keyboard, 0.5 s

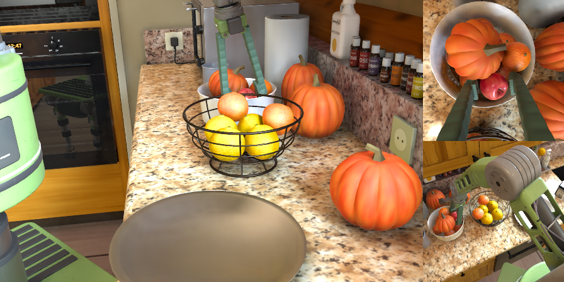R 73 340 1114, 17 97 19, 96 -20 19, 68. Camera 434, -2 39 92, 100 4 0

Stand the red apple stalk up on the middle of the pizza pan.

> f1 x14
